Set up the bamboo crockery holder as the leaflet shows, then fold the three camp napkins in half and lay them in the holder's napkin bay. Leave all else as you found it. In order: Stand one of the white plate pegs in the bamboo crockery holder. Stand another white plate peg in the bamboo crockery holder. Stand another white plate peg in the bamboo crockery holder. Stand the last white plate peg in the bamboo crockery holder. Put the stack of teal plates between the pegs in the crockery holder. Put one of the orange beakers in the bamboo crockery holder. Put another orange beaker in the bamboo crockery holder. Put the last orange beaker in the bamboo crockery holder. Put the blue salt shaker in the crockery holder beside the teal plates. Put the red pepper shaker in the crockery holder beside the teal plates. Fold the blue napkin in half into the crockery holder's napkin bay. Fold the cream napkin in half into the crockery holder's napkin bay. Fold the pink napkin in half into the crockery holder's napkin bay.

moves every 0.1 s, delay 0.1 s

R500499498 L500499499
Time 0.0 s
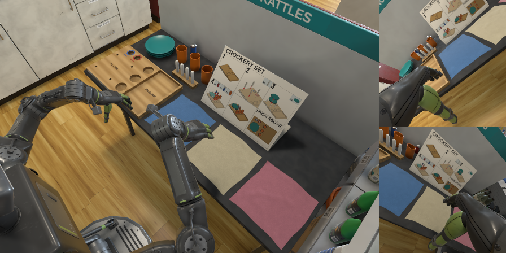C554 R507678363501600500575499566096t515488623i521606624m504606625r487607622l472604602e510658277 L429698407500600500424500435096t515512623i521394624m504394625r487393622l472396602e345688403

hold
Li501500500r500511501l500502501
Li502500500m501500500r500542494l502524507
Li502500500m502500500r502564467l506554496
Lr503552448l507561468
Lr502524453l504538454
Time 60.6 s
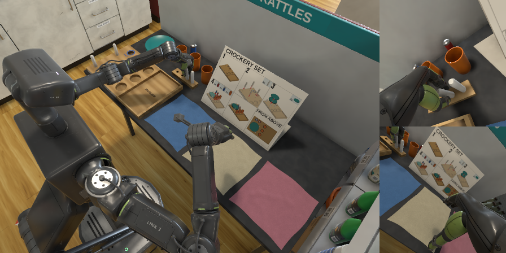C554 R526685364500600500563500578096t515488623i521606624m504606625r487607622l472604602e514666275 L500719493499600500437500422011t515473624i524447625m507448625r490459559l478459554e411691460

L499487500
L499482500r500499498l500499498
L499477500
L499471500
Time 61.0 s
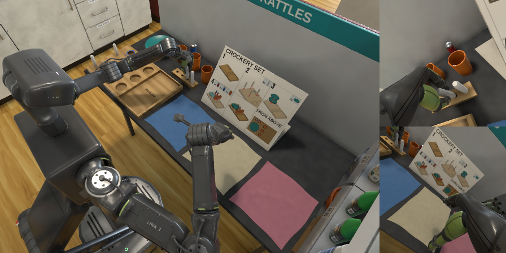C554 R526685364500600500563500578096t515488623i521606624m504606625r487607622l472604602e513666275 L500712493500600500437500422010t515473624i524447626m507448625r490458556l478458551e413688460

L493469501m499507497r499499499
L479473505
L466480509
L459487511t501486496m499507496r500499500
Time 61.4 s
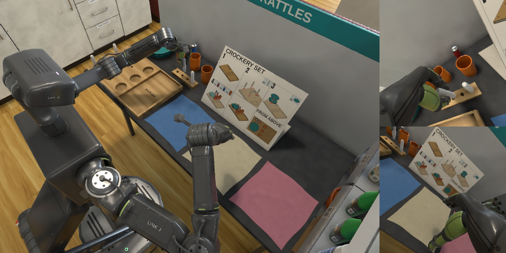C554 R527685364500600500563500578096t515488623i521606624m504606625r487607622l472604602e513666275 L495702495500600501437500422010t515473624i524447626m506449626r490458555l478458551e411684462

L458493511t501485496i498508497m499508496
L457496512t501483495m499508495e463506513
L457497512500501500500t501482495i497509496m499509495e462504512
L457497512t501484496i498508497m500508496
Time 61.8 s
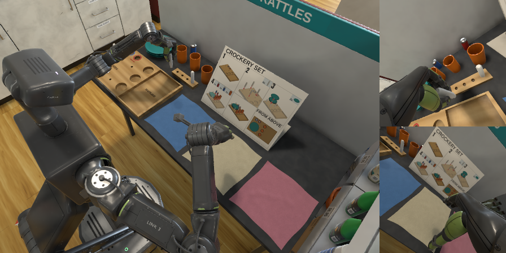C554 R526685364500600500563500578096t515488623i521606624m504606625r487607622l472604602e513666275 L475699500500600501437501422009t515472624i524447626m506449625r490457556l478458551e392687469

L457498511499501500500t501488497i498507497m500505497
L457499511
L457499511m499506497
L458499511
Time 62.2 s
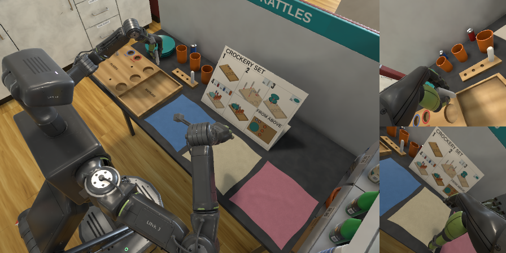C554 R526685364500600500563500578096t515488623i521606624m504606625r487607622l472604602e513666275 L456699505500600500436500423009t515472624i524446626m506449625r490457556l478458551e376689471

L458500511500501500500
L458500511
L457500511
L457501512500501500500
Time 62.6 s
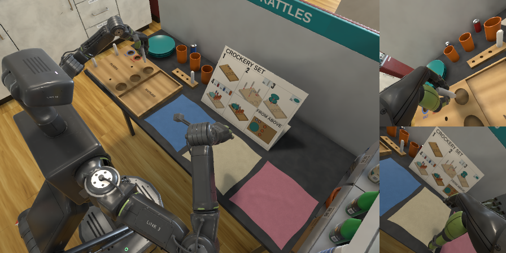C554 R526685365500600500563500578096t515488623i521606624m504606625r487607622l472604602e513666275 L438699510501600500436501424009t515472624i524446626m506449625r490457556l478458551e359689471

L458504511
L459508511
L466513509
L480519505
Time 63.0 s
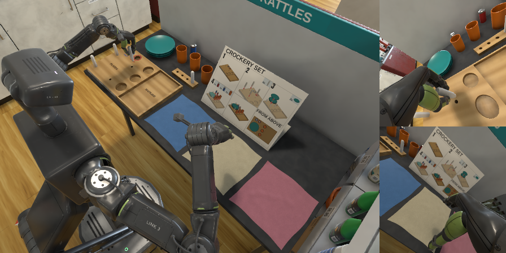C554 R526685365500600500563500578096t515488623i521606624m504606625r487607622l472604602e514666275 L421703514501600500435501424009t515472624i524446626m506449625r490457556l478458551e342685466

L493522501e485498494
L499520499
L500513499
L500506499
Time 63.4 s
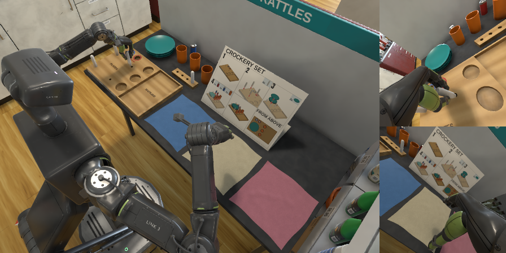C554 R526685365500600500563500578096t515488623i521606624m504606625r487607622l472604602e514666275 L420711515501600500435500424009t515472624i524446626m506449625r490457556l478458551e337685465

hold
hold
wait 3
L501498499
hold
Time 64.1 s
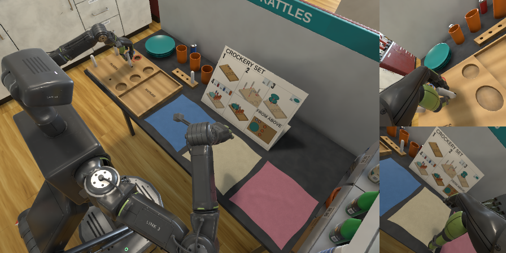C554 R526685365500600500563500578096t515488623i521606624m504606625r487607622l472604602e514666275 L420712515501600500435501424009t515472624i524446626m506449625r490457556l478458551e337685464

L500499499
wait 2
L500499500
L501500502t502488497i498508496m500505497
L501501503
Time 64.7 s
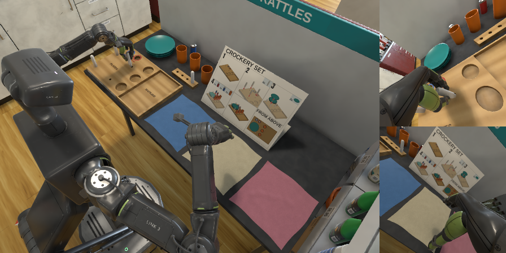C554 R526685365500600500563500578096t515488623i521606624m504606625r487607622l472604602e514666275 L420712515501600500435501424009t515472624i524446626m506449625r490457556l478458551e338686465

L501502502
L500502501
L500503500
L499504500
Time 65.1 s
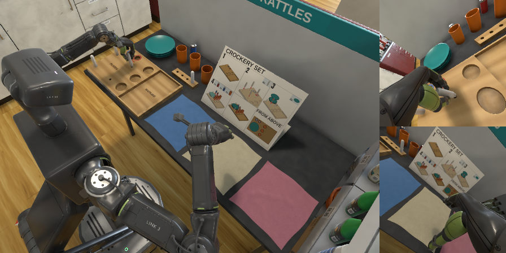C554 R526685365500600500563500578096t515488623i521606624m504606625r487607622l472604602e514666275 L420713516501600500435501424009t515472624i525446625m506449625r490457556l478458551e338686465

L500504499
L500503499
L500504499t503486496i497509497
L500499500t503485496i497510497m500506497
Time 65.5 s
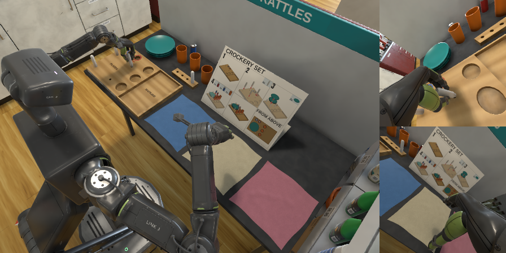C554 R526685364500600500563500578096t515488623i521606624m504606625r487607622l472604602e514666275 L420714516501600501435501424009t515472624i525446625m506449625r490457556l478458551e338687464

Lt503484495
Li497511496m500507497
hold
Lt502485496
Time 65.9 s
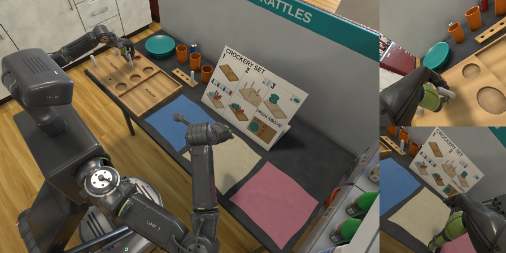C554 R526685365500600500563500578096t515488623i521606624m504606625r487607622l472604602e514666275 L420715516500600500435500424009t516471624i525446626m506449625r490457556l478458551e339687465

hold
Lt501487497i497510496m499505498
Lt501489497i497509496
Lt501488497m499504498
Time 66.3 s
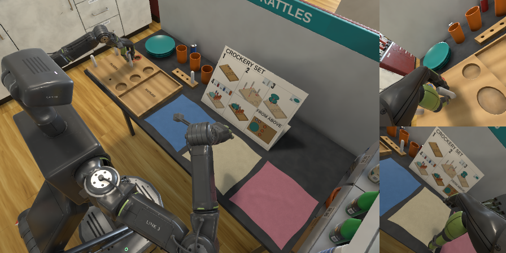C554 R526685365500600500563500578096t515488623i521606624m504606625r487607622l472604602e514666275 L420715516500600500435501424009t516472624i524446626m506449625r490457556l478458551e338687465

L500500499m500504498
L500502499
L500503499
L500503499
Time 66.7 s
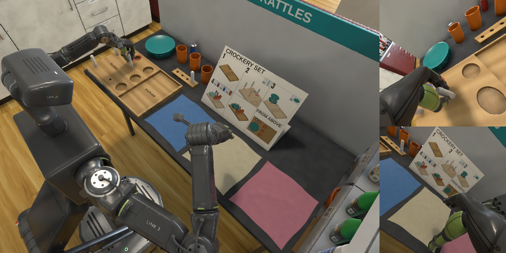C554 R526685365500600500563500578096t515488623i521606624m504606625r487607622l472604602e514666275 L420715516500600500435500424009t516472624i524446626m506449625r490457556l478458551e338687465

L500504499
L500504499
L500504499
L500503499
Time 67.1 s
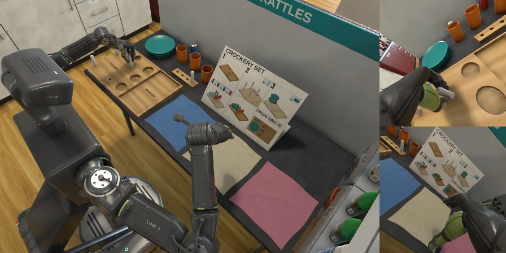C554 R526685365500600500563500578096t515488623i521606624m504606625r487607622l472604602e514666275 L421717516500600500435501424009t516472624i524446626m506449625r490457556l478458551e338688464

L500503499
L500503499
L500504499
L500505499t501486497m500505498
